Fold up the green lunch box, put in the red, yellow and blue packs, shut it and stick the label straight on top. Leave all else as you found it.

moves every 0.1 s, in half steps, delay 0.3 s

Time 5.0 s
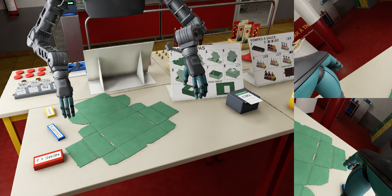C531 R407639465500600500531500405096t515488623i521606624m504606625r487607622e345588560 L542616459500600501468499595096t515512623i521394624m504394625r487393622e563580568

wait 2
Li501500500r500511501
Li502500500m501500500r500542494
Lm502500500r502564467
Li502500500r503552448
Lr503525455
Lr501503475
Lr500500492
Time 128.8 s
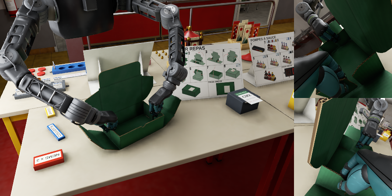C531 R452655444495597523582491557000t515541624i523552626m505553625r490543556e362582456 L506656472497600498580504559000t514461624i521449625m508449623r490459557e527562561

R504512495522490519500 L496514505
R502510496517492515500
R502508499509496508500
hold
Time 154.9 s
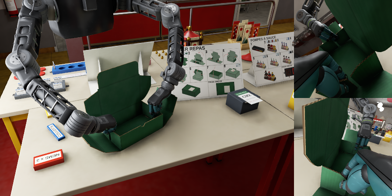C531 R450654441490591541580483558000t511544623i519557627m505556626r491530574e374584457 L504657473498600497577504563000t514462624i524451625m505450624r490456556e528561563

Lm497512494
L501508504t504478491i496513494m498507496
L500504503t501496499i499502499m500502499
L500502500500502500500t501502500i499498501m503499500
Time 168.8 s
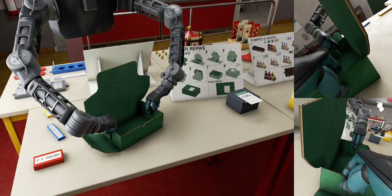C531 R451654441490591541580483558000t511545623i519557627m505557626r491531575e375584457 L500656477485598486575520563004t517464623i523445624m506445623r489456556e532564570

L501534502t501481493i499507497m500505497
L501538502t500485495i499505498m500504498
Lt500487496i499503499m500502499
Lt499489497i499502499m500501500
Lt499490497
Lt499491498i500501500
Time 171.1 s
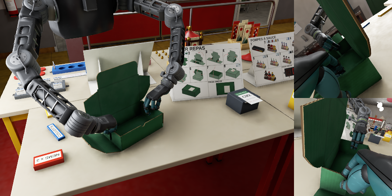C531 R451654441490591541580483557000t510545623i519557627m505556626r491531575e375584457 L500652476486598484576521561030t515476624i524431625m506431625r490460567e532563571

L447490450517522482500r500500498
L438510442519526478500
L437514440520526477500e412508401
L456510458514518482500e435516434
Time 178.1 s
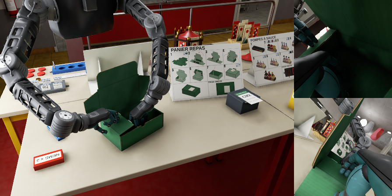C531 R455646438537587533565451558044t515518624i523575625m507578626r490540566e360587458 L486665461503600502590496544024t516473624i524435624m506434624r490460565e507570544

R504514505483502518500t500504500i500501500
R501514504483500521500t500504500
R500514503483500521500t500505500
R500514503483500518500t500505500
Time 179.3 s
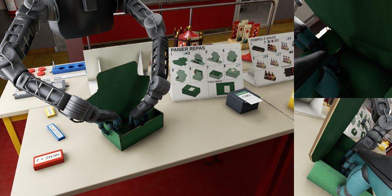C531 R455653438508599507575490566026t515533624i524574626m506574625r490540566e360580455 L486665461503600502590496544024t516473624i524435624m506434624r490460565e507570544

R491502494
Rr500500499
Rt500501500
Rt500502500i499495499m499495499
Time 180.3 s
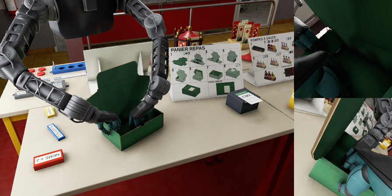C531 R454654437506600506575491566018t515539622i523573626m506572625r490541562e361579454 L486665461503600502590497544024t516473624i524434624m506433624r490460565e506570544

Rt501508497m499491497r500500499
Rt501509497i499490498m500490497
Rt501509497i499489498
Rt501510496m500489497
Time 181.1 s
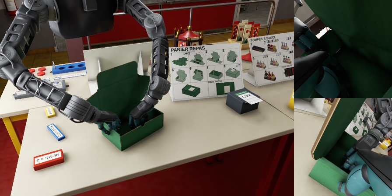C531 R454654437506600506575492566015t516541622i524571626m507571625r490541561e361579454 L486665461503600502590497544024t516473624i524434624m506433624r490460565e506570544

Rt502516493i499487497m500487496
R497500500t502518492i498486496
Rt502519491m500487495
Rt503520491i498486496m499486495r500500499
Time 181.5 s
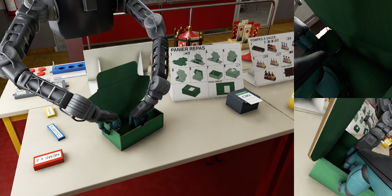C531 R455654438504600504575495566015t516540622i524570625m506570625r490542560e361579454 L486665461503600502590497544024t516473624i524435624m506433624r490460565e507570544

Rt503521490i499485496
hold
Rt503523489i498484496m499485494
hold
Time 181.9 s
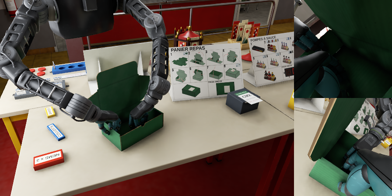C531 R455654438504600504575495566014t516541622i523570625m506570625r490542559e361579454 L486665461503600502590497544024t516473624i524435624m506433624r490460565e507570544

Rt503525488i498483495m500484494r500500499
Rt504526487i498482495m500483494
Rt504527486i498481494m500482493
hold
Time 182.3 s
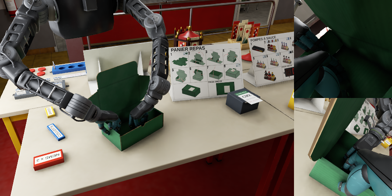C531 R455654438504600504575495566013t515541622i523569625m506569625r490542558e361579454 L486665461503600502590497544024t516473624i524435624m506433624r490460565e507570544

Rt504528485i498480494m499481492r500501499
Rt504529484
Rt504530483i498479493m499480491
Rt505531482
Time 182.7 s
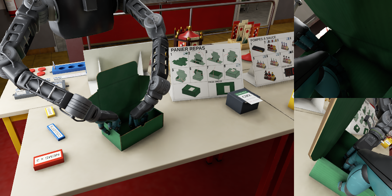C531 R455654437504600504575495566013t516542622i523569625m507569625r490542557e361579454 L486665461503600502590497544024t516473624i524435624m506433624r490460565e507570544

hold
Rt505532481i497478493m498479491
hold
hold
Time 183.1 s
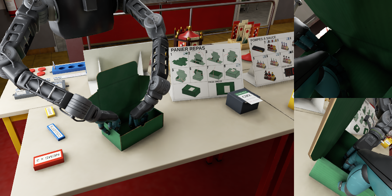C531 R455654437504600504575495566012t516542622i524569625m507569625r490543557e361579454 L486665461503600502590497544024t516473624i524435624m506433624r490460565e507570544

hold
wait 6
R497504500504500495500
R497508500509500488500
R496510498512500486500
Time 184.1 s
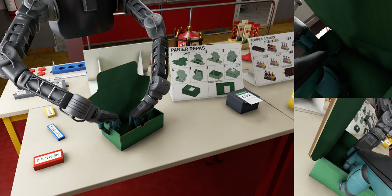C531 R454654438504600504575494566012t516542622i523569626m506569625r490543557e361579454 L486665461503600502590497544024t516473624i524435624m506433624r490460565e507570544

R497514500512500489500
R498516501507502492500
R500516503505502496500t504529483i498477492m499478490r500500499
R500516503
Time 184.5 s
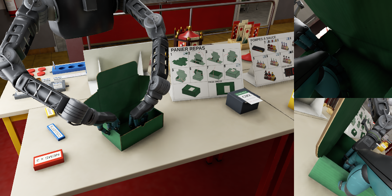C531 R454654437511599510574485566011t516543621i523569626m506569625r490543557e360581455 L486665460503600502590497544024t516473624i524435624m506434624r490460565e507570544

hold
hold
R498512501508500491500t503524487i497481493m500482491
R496508501517500482500t502520490i497483494m500484493
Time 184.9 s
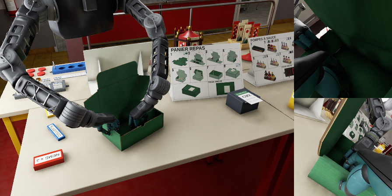C531 R454654437514598512573481565010t516543621i525569626m505569625r490544557e360582456 L486665460503600502590496544024t516473624i524435624m506434624r490460565e507570544

R496508501520502480500t502517493i497484495m500485494
R496510501519502483500t501515494i498486495m500486494
R498512501t501513495i498487496m500487495
R500516503504502499500t501513495m500488495
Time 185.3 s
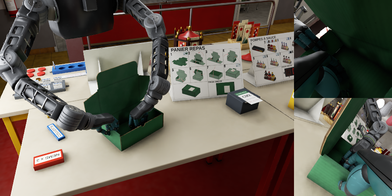C531 R454654437522596518571472564011t516543621i524569626m506569626r490543557e360584457 L486665460503600502590496544024t516473624i524435624m506434624r490460565e507570544

R500518503498502507500t501512495i498488496
R501522504493502510500t500511496i499488497m500489495
R501526504491500512500t501512495i499489497m500489496
R499528506491500514500
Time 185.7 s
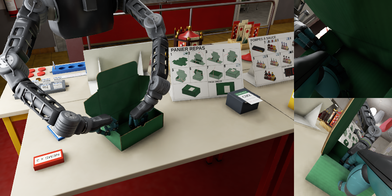C531 R454654437527593523570464562011t516543621i524569625m506569626r490543557e361586458 L486665460503600502590496544024t516473624i524435624m506434624r490460565e507570544

R499530506492502516500
R500534507492502516500
R500536507495502514500
R500538507498502511500
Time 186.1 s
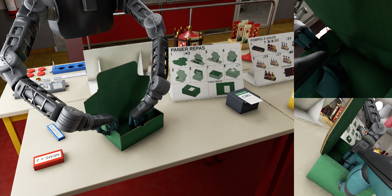C531 R454654437522596516571473565010t517543621i524569625m507568625r490543555e360585457 L486665460503600502590496544024t516474624i524435624m506434624r490460565e507570544

hold
Rt500510497m499492497
hold
hold
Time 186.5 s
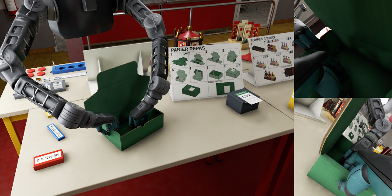C531 R454654437518598511573479565008t517544621i524566625m507566625r490543555e360583457 L485665460503600502590496544024t516474624i524435624m506434624r490460565e507570544

R499536508498500514500t499508497i499493498m499494497e520498497
R502536509493502520500t499506498i499494499m499495498
R502534509490502523500t499505499i499495499
R501534512491502522500t499504499i499497499m500497499
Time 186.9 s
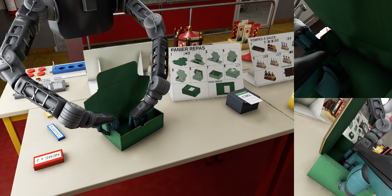C531 R454654437518598511573479566008t517543621i524566625m506566625r490543555e360583457 L485665460503600502590496544024t516474624i524435624m506434624r490460565e507570544

R501532512491502522500t499503499
R500530510491502522500m500500499
Ri499500500
Rt499506498i500499500m500499500
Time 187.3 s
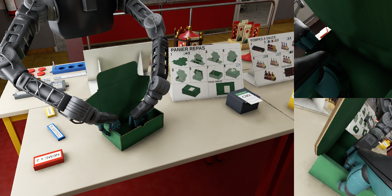C531 R455655436507600502574493567006t517542622i523563624m506563624r490543554e360580455 L486665460503600502590496544024t516474624i524435624m506434624r490460565e507570544

R494526509503500508500
Rt499506498
hold
hold
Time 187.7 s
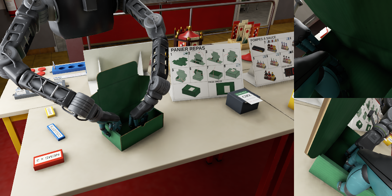C531 R455656436501600497575501566007t517541622i523563624m506563623r490543554e362579454 L486665460503600502590496544024t516474624i524435624m506434624r490460565e507570544

R494530509
R494534509
R493536508
R492538509
R492538509t499506498
hold
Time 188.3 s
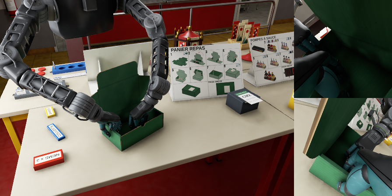C531 R455656436501600497575501566007t517540622i523562624m506562623r490543553e362578454 L486665460503600502590496544024t516474624i524435624m506434624r490460565e507570544

hold
hold
hold
hold
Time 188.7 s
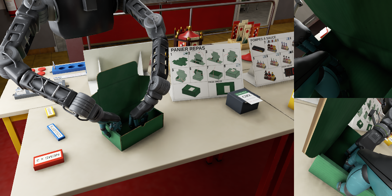C531 R456656436501600496574502567008t517539623i523562624m506562623r490543553e363579454 L486665460503600502590496544024t516474624i524435624m506434624r490460565e506570544

hold
hold
hold
hold
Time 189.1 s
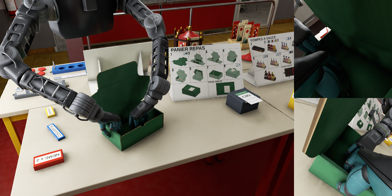C531 R456656436501600496574502567008t517539623i523562624m506562623r490543553e363579454 L486665460503600502590496544024t516474624i524435624m506434624r490460565e507570544

hold
hold
hold
hold
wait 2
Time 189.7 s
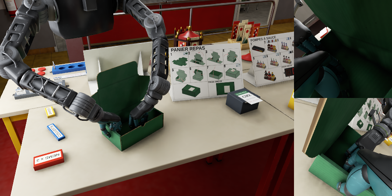C531 R456656436501600496574502567008t517539623i523562624m506562623r490543553e363579454 L486665460503600502590496544024t516474624i524435624m506434624r490460565e507570544

hold
hold
hold
hold
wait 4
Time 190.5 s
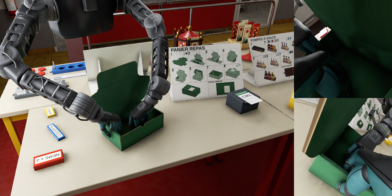C531 R456656436501600496574502567008t517539623i523562624m506562623r490543553e363579454 L486665460503600502590496544024t516474624i524435624m506434624r490460565e507570544

hold
hold
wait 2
R489528508t500511496i500498499m500498499r500500503
R489522508t501524490i499491498m500492497r500500504
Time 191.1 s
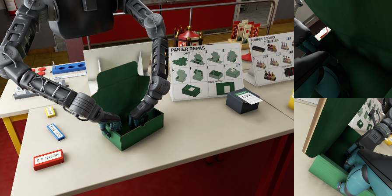C531 R456656436501600496574502567008t517539623i523562624m506562623r490543553e363579454 L486665460503600502590496544024t516474624i524435624m506434624r490460565e507570544

R490518510t504536479i498485494m499486493
R492516509i498485494m499486493r500500502
R493514510t504535479i498483493m499485493
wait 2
Rt505535478
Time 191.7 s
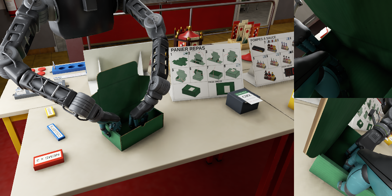C531 R455656436500600497575502567004t517542622i523561624m505561623r490543555e362579454 L486665460503600502590496544024t516473624i524435624m506434624r490460565e507570544

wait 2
R493520510t504533481i497485494m501486493
R493526510t504531483i497486495m501487494
R493530510t504530483i497487495m500488494
R493534510t503530484i498488495m499489495
Rt503529484
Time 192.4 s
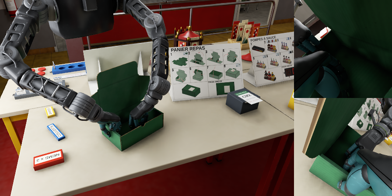C531 R455656436500600497575502566004t516542623i523560624m506560623r490543554e363579454 L486665460503600502590496544024t516473624i524435624m506434624r490460565e507570544

R492534509t503529485
hold
Rt503528485i499489496m499490495
hold
R493526508504502505500t503528486 L503512510
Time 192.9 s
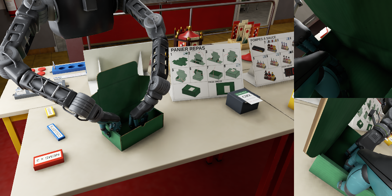C531 R456656436501600497574502567004t517541623i523560624m506560623r490543554e363579454 L486665460503600502590496544024t516474624i524435624m506434624r490460565e506570544

R497512502501500502500m500490496 L503494508
R500506503 L500472510
R498504511501500502500e500494497 L497446512502498499500t499502501i500497501m500498501r500500502
R497504522 L497430520e551440524
R493506538 L495426534i500499500m500499500r500500501e557434535
R491506547 L488430547
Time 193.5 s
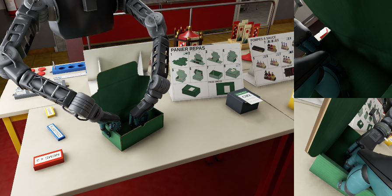C531 R455656436501600496574502567004t517542623i523561624m506561624r490543555e362579454 L486663461504600502590495544027t516474624i524432625m506432625r490460565e509567544

R488504554 L489434551
R487504552t502526486i498487495 L500442560498494504500
R489506551 L526446573494480509500
R491506544502500499500 L547454582493468513500
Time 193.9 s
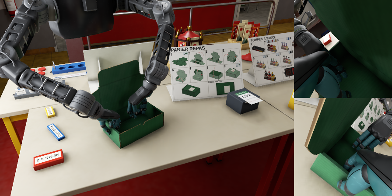C531 R454656442501600496574502567004t517543623i523562624m506561624r490543556e359578454 L485648467505600502589495545030t515476625i524431625m506431625r490460566e519554550

R495504534 L555462576492462516500
R495504519 L541478554494470512500
Rt501525487i499486495m499490495 L521490524498486507500
hold
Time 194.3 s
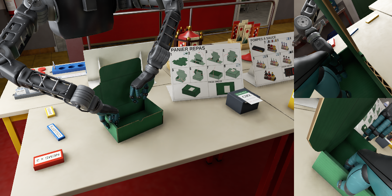C531 R452656452501600496574502567004t518543623i522562624m506560623r490543556e354577454 L489637481500600499583501555030t515476625i524431625m506431625r490460566e532541565

hold
L498502501500500500500
hold
hold
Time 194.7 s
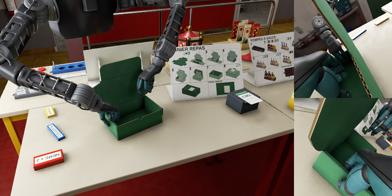C531 R452656454501600497575501567004t518543623i523562624m506560623r490543556e353578455 L494633488495600496575507566030t515476625i524431625m506431625r490460566e537539576

R500502500t500519491i499489496m500492496
Rt500507498i500496499m500497499 L500502500
R500500500t500499500i500501500m500501500
Rt500497500i500503500m500503500
Rt500496500i500505500m500505500
R500496500t498485501i500510501m500510501r500498504
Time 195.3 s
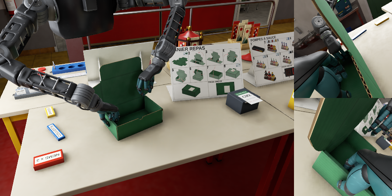C531 R452656454501600497574501567004t518542623i523563624m506560623r490543556e353578455 L494633488495600496575507566030t515476625i524431625m506431625r490460566e537539576

R500462500t497485501r500499505
R502424499i500503501m501503502r500499505
R500402497i500497500m501499501r500499506e482456486
R499408498
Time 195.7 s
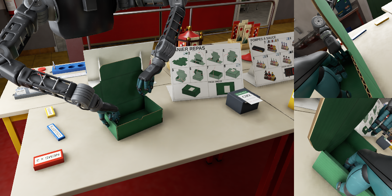C531 R452656454501600497574501567016t518536623i523568625m506566624r490543557e353577454 L494634488495600496575507566030t515476625i524431625m506431625r490460566e537539576

R500440500r500499504
hold
hold
hold
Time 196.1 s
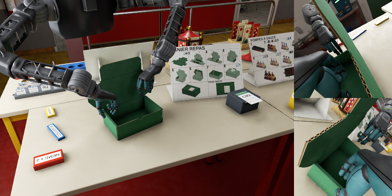C531 R452639454501600496574501567030t515525624i523570625m506569625r490541564e350570452 L494634488495600496575507566030t515476625i524431625m506431625r490460566e537539576

R500500500
hold
hold
R503498498
hold
